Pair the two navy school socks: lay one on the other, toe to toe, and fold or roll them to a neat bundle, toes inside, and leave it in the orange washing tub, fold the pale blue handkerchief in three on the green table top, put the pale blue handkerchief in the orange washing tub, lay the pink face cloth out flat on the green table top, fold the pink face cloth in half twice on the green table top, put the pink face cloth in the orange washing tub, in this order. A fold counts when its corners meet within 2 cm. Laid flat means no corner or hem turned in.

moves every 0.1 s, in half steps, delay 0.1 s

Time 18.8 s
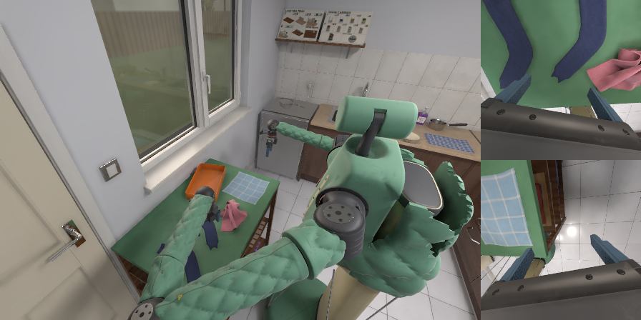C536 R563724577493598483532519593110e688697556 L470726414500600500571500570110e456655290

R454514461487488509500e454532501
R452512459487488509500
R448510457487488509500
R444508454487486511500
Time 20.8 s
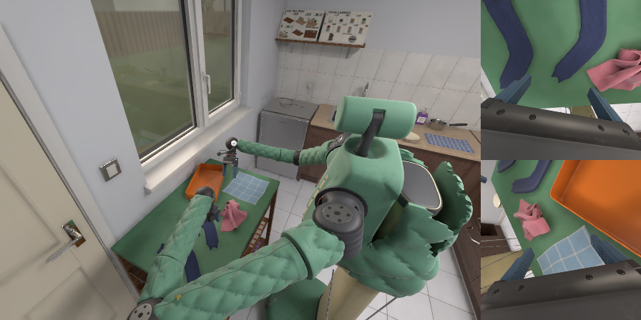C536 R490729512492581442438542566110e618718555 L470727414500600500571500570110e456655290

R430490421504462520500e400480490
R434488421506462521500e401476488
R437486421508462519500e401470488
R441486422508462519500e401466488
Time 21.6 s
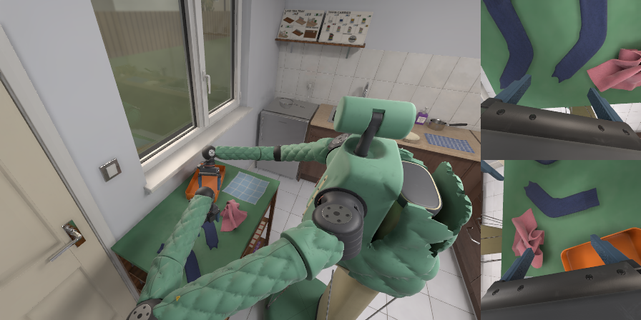C536 R462725480501586449404515523110e580705552 L469727414500600500571500570110e456655290

R460488442511466515500e419452482
R461488446513466515500e424450480
R465488450513466515500e426448479
R466490454513468513500e428446479
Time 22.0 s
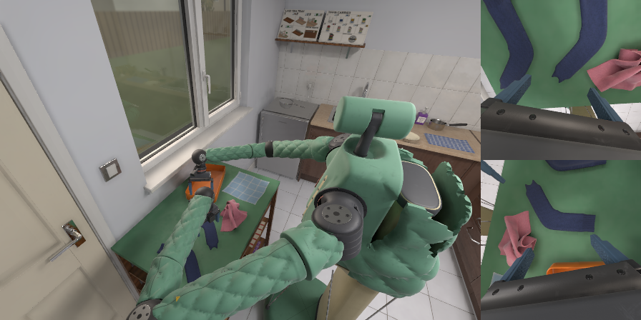C536 R453723467504590457400503498110e564695549 L469727414500600500571500570110e456654290

R470490461513470511500e434446479
R472490463513470511500e436446476
R473490469515470512500e442446476
R477492474515472512500e446448477
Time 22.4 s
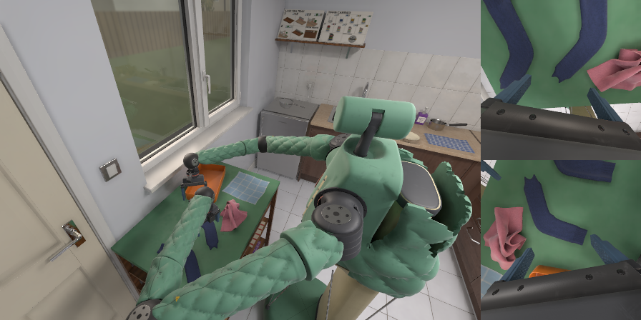C536 R446722459505594467403497475110e551683546 L469727414500600500571500570110e456654290

R478492480513474509500e450450477
R478490482513476507500e452450475
R479490484513476507500e452450473
R481492488513478507500e460454476
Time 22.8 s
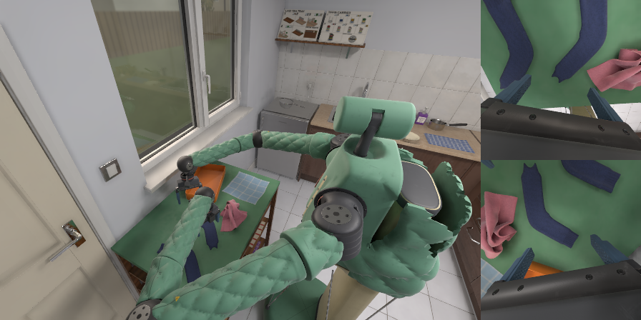C536 R441721454504597478410494457110e541671542 L469727414500600500571500570110e456654290

R483492492513478507500e460456474
R484492496512480505500e468464477
R486490497510482505500e470468477
R486490499510484505500e468466475
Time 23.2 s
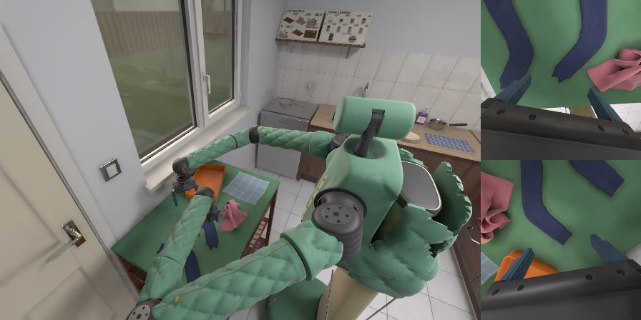C536 R436720452503599488418495443110e534661539 L469727414500600500571500570110e456654290

R488492501510486503500e470468475
R490492501510488503500e478472480
R492492499508488503500e480480480
R492492501508490503500e484482482
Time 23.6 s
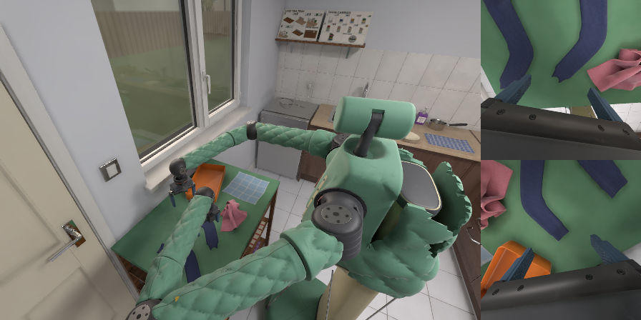C536 R433719452502600495425498434110e530653536 L469727414500600500571500570110e456654290

R494494503506492503500e484488482
R496492504506494503500
R498494502504496502500
hold
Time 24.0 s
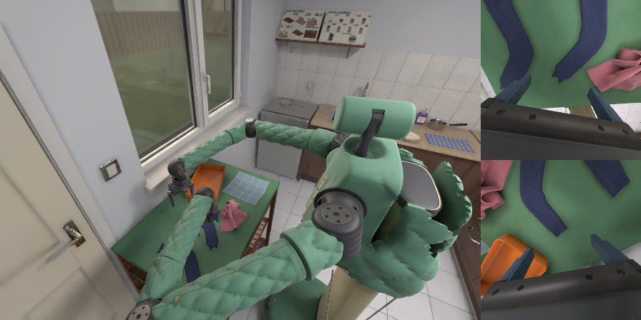C536 R432718452500600499428500430110e528648535 L469727414500600500571500570110e456654290

R502496502502498500500e489498487
hold
R502496500
hold
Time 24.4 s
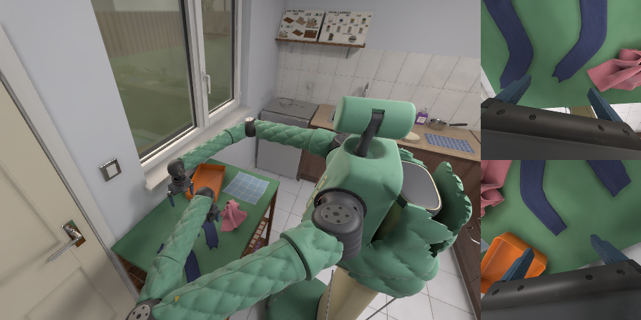C536 R431718453500600500429500429110e527647534 L469727414500600500571500570110e456654290

hold
hold
hold
R506494503
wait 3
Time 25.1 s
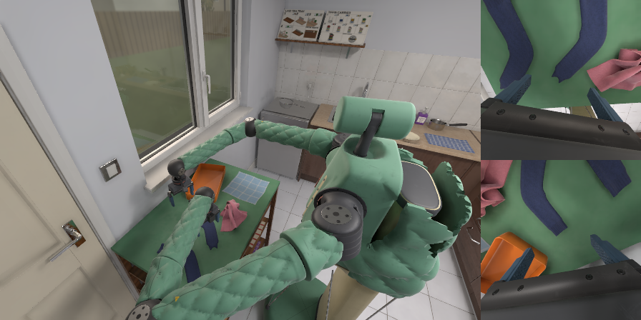C536 R432718453500600500429500429110e528647534 L469727414500600500571500570110e456654290

R502528500500500498460 L502522502502500498460
R502562500502502498460 L502546502502500498460
R502588498502502496460 L500564500502500496460
R502590498502500496460e485548468 L498566502504500496460
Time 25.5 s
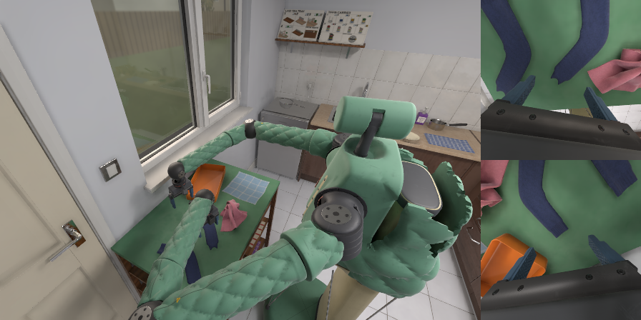C536 R432722453501600501429501430102e527650533 L470730414501600501571499570096e457657290

R502594500504500496472 L502570500504500496472
R502590500504500498500 L502568500504502498500e506530505
R504580498502502498500 L502560500504502498500
R504572500502502498500 L502556500504500498500
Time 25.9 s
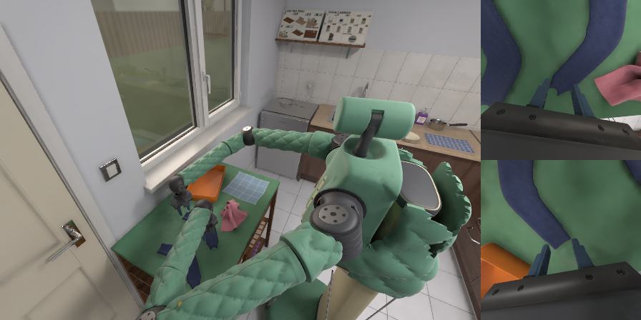C536 R431744452504600503429505430042e525659528 L469747414504600503571495570042e459664289

R504554500 L502548500
R502538500 L502536500
R502518500 L502516502
hold
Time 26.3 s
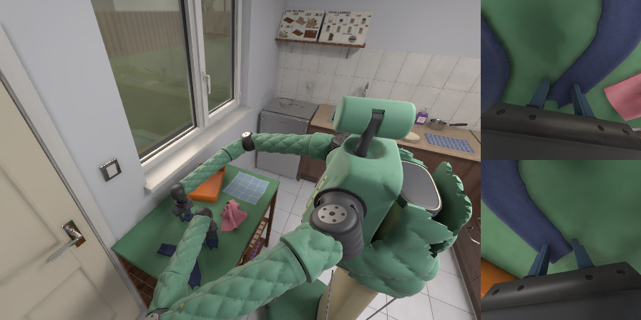C536 R431756452505600504428507431042e525667525 L469757414505600505571493570042e460669290

hold
R506504503500500498491 L506504505500500498491
R508504505 L507504507
R509504507 L509504507
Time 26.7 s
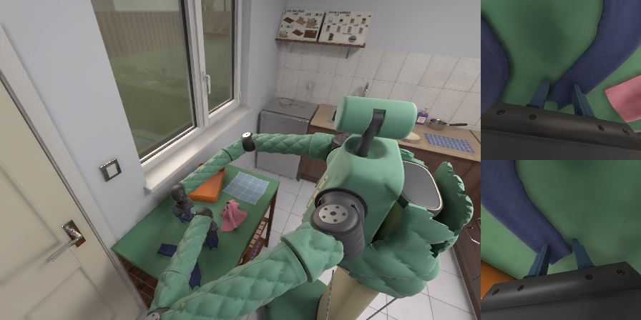C536 R431757452504600504428506431043e525667525 L469757414504600504571494570042e460669290

R511504509 L513504509502500498491
R513504509502500498491 L515504510
R515504512 L515504512502502498491
R513504509502500498491 L515504512
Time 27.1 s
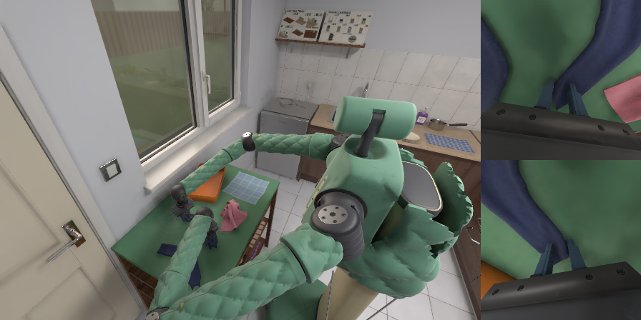C536 R432757453504600504428506431026e526667526 L469757414504600504571494570026e459669291

R513504509 L511504507500500498492
R509504507500500498493 L511504507
R509504509 L508504505500500500497
R507504507500500500497 L510504505
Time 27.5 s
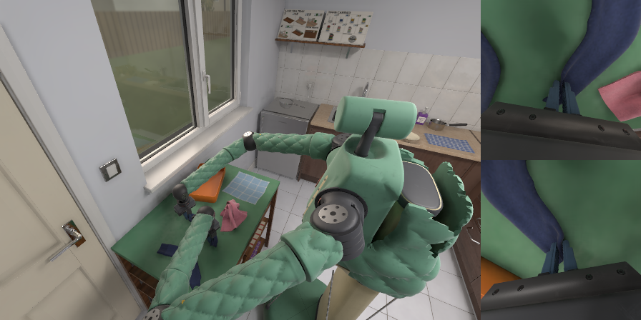C536 R434757455505600505428507431009e527667527 L471757416505600505571493570008e459670293

R509504507 L510504505500500500497
R508504505500500500497
R508504505
hold
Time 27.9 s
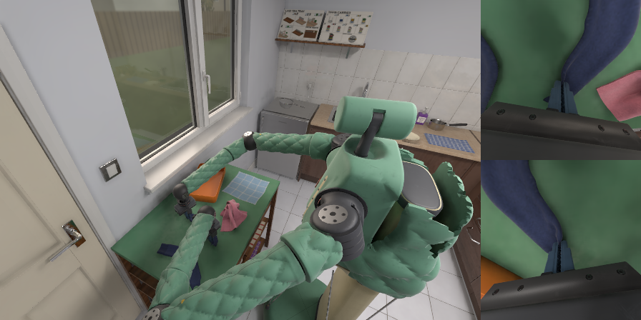C536 R434757455505600505428507430003e528667528 L472757417505600505572493570003e459670293

hold
R504474500498500502505e498490502 L504474500498500504505e493486507
R502442496493500505500e501476512 L502442496493500505500e487468507
R499408486493498505500e497464510 L499410488493498505500
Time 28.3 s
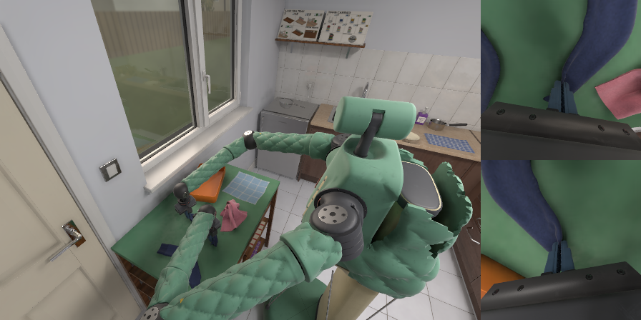C536 R434754455504600504428505431004e528666529 L472754417503600504572495570003e458669294

R497392474496498504500e486458497 L500394478
R492392457502498500500 L496394463500496500500
R486408442504496496500 L493410449504496496500
R480440422507492493500 L487442430507494495500
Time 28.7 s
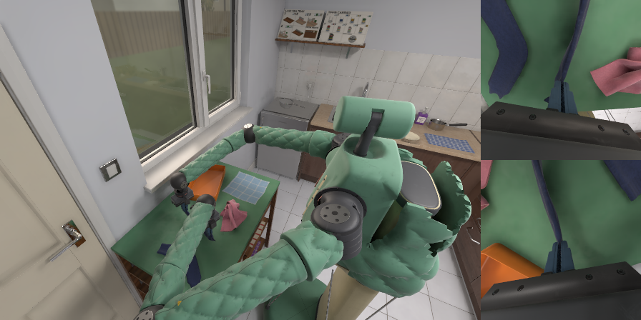C536 R433734448502600502429503429004e526656531 L471733411502600502570497571003e458659288

R473472405509492491500e436490399 L484474416509492493500
R474496399511492493500e433498385 L483496412509492491500
R475504405509492493500e443508386 L484504416509492491500
R480510420507492495500e452512395 L489510429507492493500
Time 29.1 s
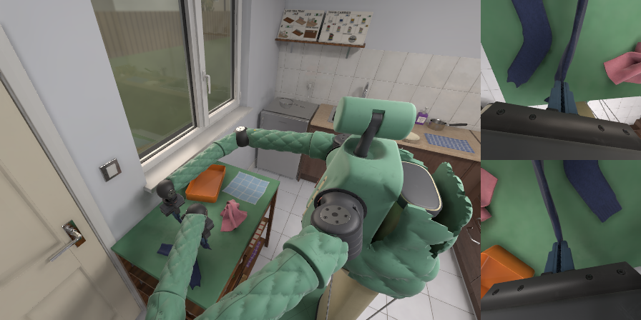C536 R427729429508599509434512426004e515651513 L467729393507599509566488574003e468653267

R484512436506494497500 L494514443505494494500
R489512451504496496500 L494514457504496496500
R492510463 L495510469504496496500
R496506481502498498500 L498506482
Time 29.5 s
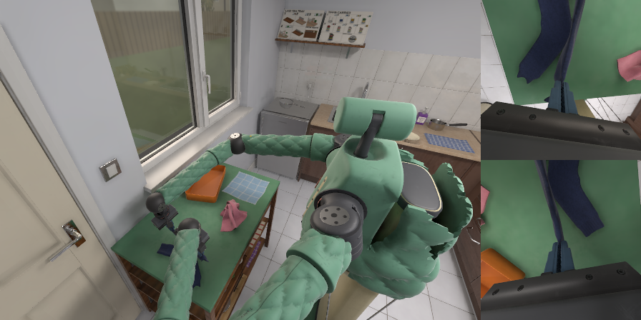C536 R423732416511599513437517424004e507652497 L465732382511598514562483576003e478651254

hold
R504496500
L504496502
hold
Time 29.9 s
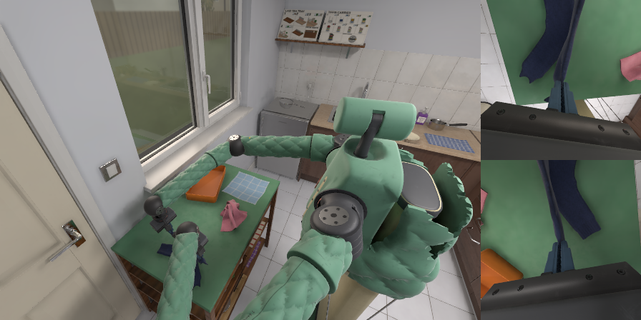C536 R422733414512598514438518424004e506653493 L464733380511598514561482577003e480650252

hold
L504498502
L506498505
hold
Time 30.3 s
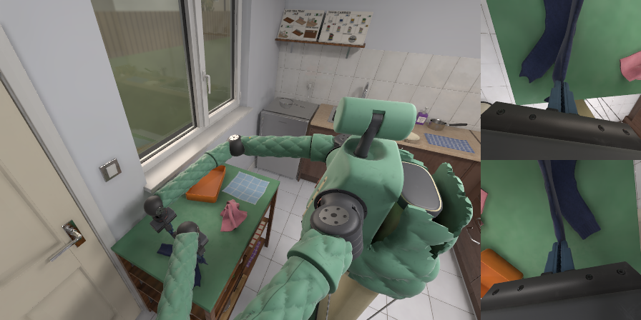C536 R423732413512598514438518424004e506653493 L464733380511598514561482577003e480650252

L504496502
hold
hold
hold
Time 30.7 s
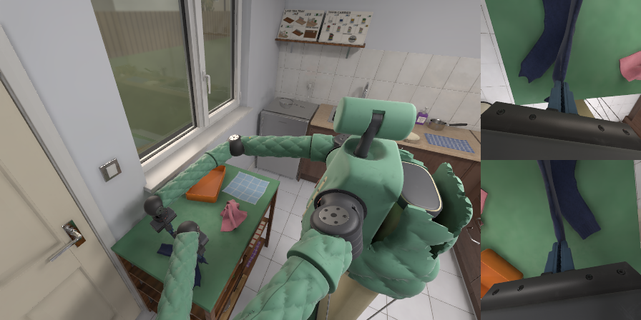C536 R423732414512598514438518424004e506653493 L465733381511598514561482577003e480650252

hold
hold
R493522489 L493520489
R482544476502500498500 L482544476502500498500e507506495
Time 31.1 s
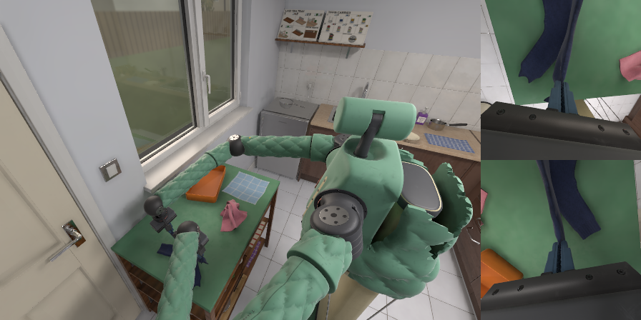C536 R423732414512598514438518424004e506653493 L465733381511598514561482577003e480650252

R477558468504500496500 L475558467504500496500e511508489
R475556465506500497500 L473558465506500497500e511508491
R477556468511500495500 L475554467511500493500
R477550470513500491500 L477548470513500491500
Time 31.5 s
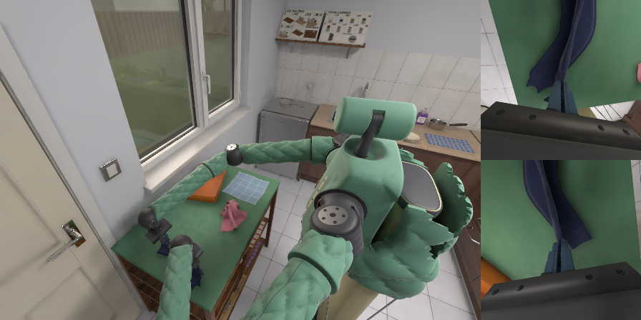C536 R417745407515597517439523424004e504660480 L459746374514597518561477576003e482651249

R481540472515500491500 L481540472513500489500
R486528479513498491500 L486530479511500491500
R493512489 L493514489507500495500
hold
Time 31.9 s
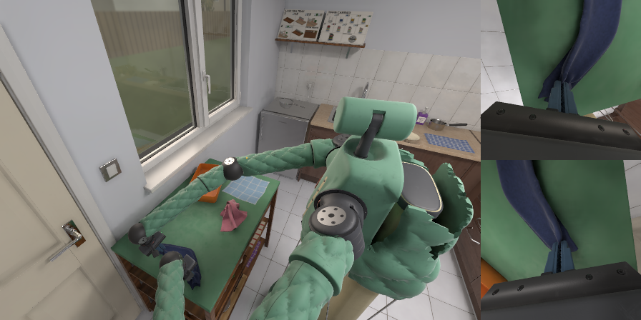C536 R412754401522594526441534427004e502665458 L454754368521594526559466573003e486653246

hold
hold
L502498500
hold
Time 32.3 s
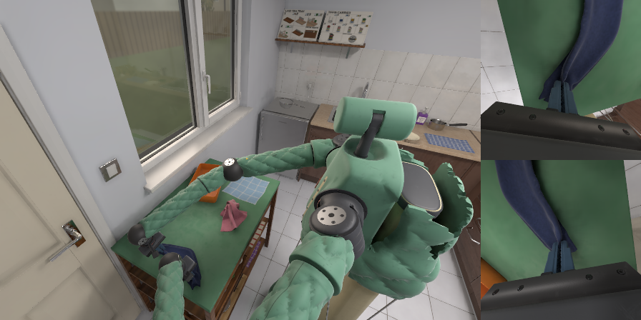C536 R412754401521594526441534426004e502665456 L454754368522594526559466573003e486653246

R504498500502500500538 L502498498502500500540
R504496500 L502496500500500500540
L504496502500500500540
L504496502500500502532
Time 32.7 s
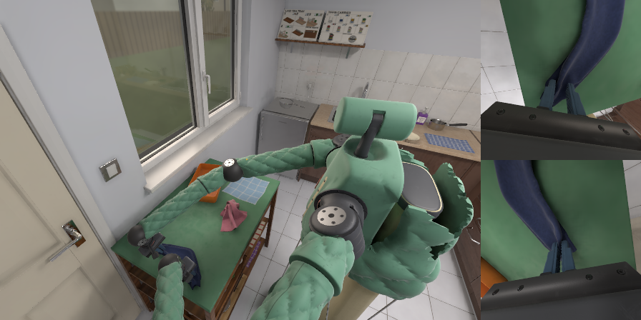C536 R412754401522594527441534427016e502666455 L454754368522594527559466573033e486653245

hold
hold
hold
hold
R502478498 L500484498
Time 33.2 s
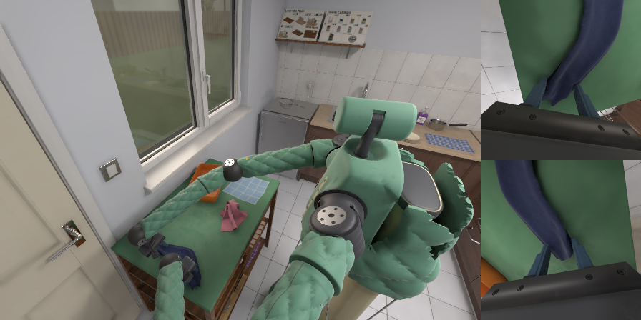C536 R412754401522594527441534427042e502665455 L454754368521594527559466573054e486653245

R497446494 L495460493
R504414498500504502500e490460497 L495444493500504500500
R523394510500510504500e492446539 L500444498500512504500
R549406533499520508500e499442586 L506456505501530510500
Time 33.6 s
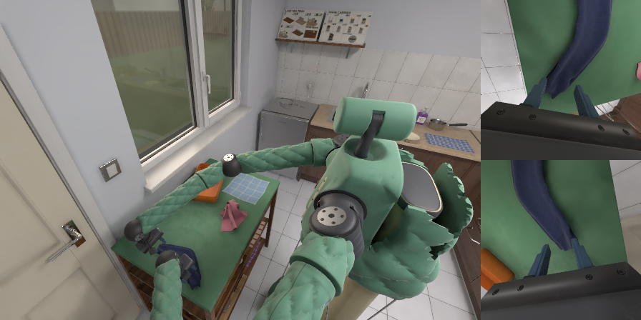C536 R412742400521594527439534428042e501660458 L453746367521594527561466572054e488650244

R577438552497536514500e510460622 L505466511502554518500
R598462568498548518500e528478645 L503474512504570524500
R607470573498552518500e540496643 L503474512503576526500
R613470576498556518500e550498640 L505472511504580524500
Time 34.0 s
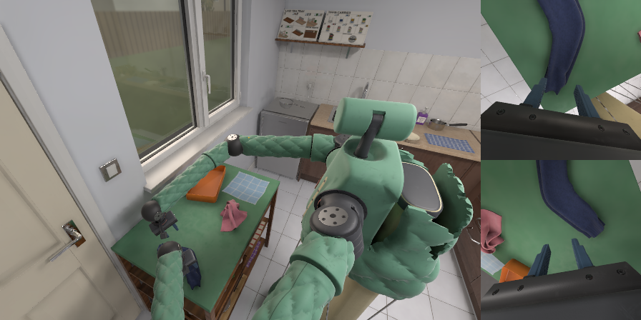C536 R428730411516597521419525447042e504649487 L453740369517596521588476540054e487649244

R619472578496558516500e560498641 L505472511502584524500
R621472578494558516500e569500636 L505474511498584522500
R619472578495558514500e576506626 L505474513498582520500
R617470580493558513500e582500621 L505472513498582520500
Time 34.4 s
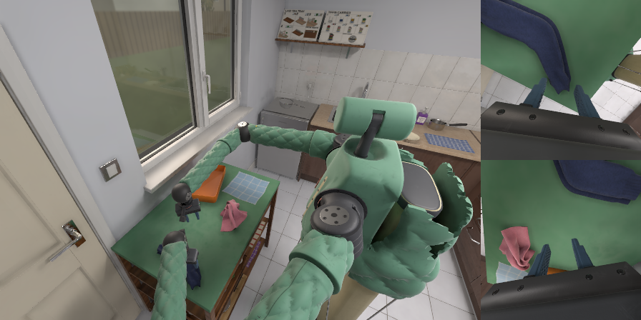C536 R452724427510599513402512484042e517647519 L454735371511599513598491481054e484648247

R619474578493558511500 L505472513494584518500
R615472576491556511500 L505472513493582513500e473496525
R606474569491550509500 L505476511493574511500e475492526
R594478562493546507500 L503478508493566511500
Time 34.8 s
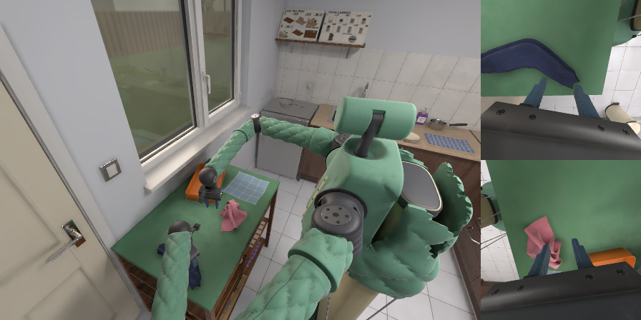C536 R476718443503600504403502524042e537646545 L455729374505600505571500429054e480647250

R577484550494538503500 L503482506495554508500
R557486536496528504500 L501486506497540506500
R528492519498514502500 L502492504498520504500
hold
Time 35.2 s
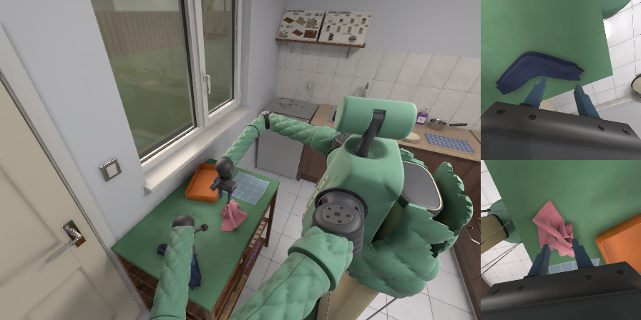C536 R489715452500600500411500545042e554646559 L455726375500600501543501410054e478646253

L502498500
hold
hold
L509520491504498502500
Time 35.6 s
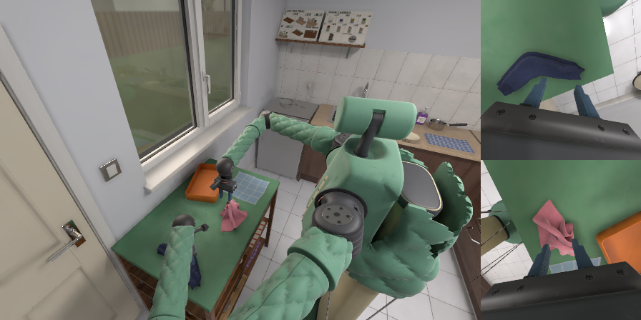C536 R490715453500600500412500547042e555647560 L455726375500600500541500409054e478646253

L512546479508498503500
L513566469512498505500
L513570467513498507500
L513570469511496507500
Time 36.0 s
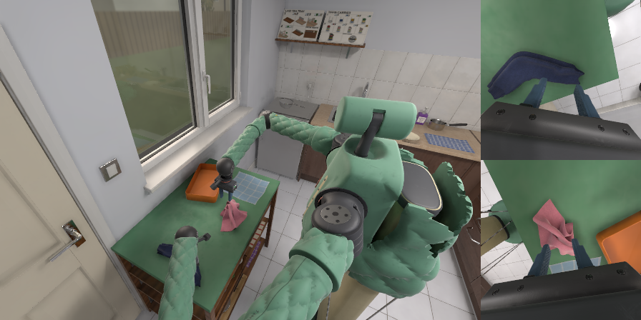C536 R490715453500600500412500547042e555646560 L456737370497600506542507409054e482648249

L513568469512496505500
R504498502 L510560477510498505500
L508552485506498503500e504510496
L507542493e493510507
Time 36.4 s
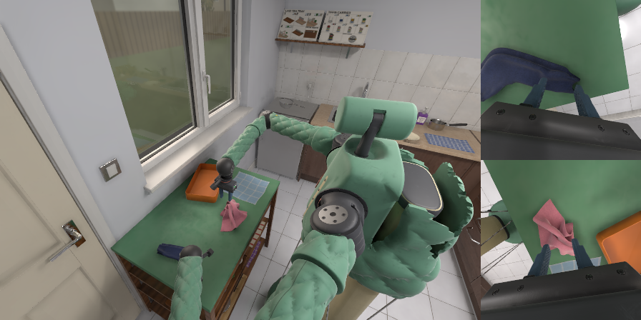C536 R490715453500600500412500547042e555647560 L458750365494599513543514411054e488650243

L502528498502500502500e491510511
L502512502
L502506500
hold
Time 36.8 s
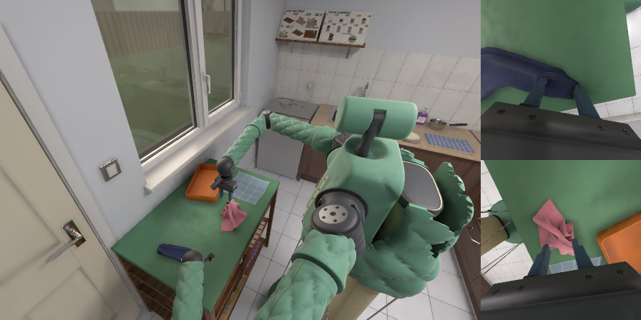C536 R490715453500600500412500547042e555646560 L459756364493599514543516411054e488651243

hold
L502504500
L502500500
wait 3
L502500504500500500491
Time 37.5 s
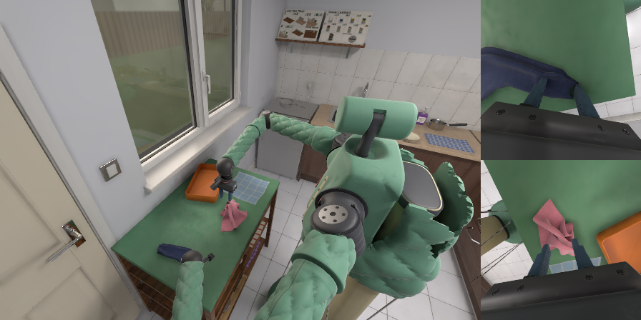C536 R490715453500600500412500547042e555647560 L459756364493599514543516411053e488651243

L499500506
L497500508
L497500510
L497500510
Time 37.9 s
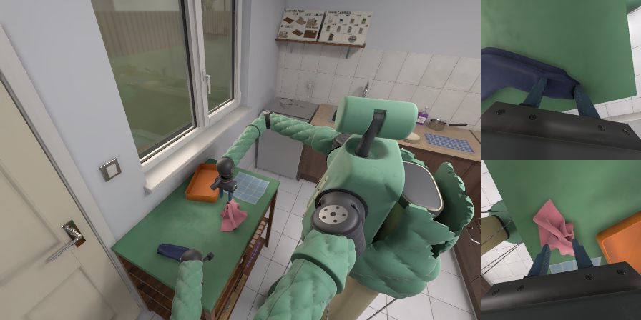C536 R490715453500600500412500547042e555647560 L458756365494599514543515411054e488651244

L497500510
L497500510
L497500510502500502491
L499500510
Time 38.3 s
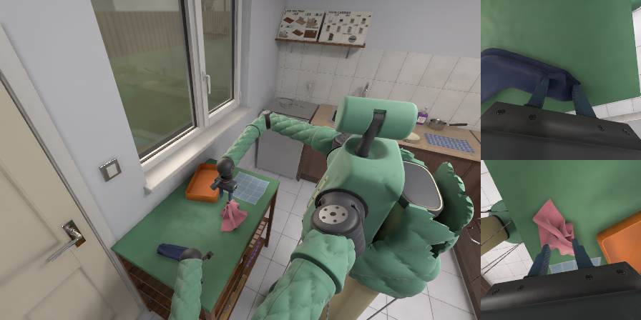C536 R490715453500600500412500547042e555647560 L458756366494599514543515411037e487652245

L499498510502500502491
L499498510
L499498508502500500491
L499498508
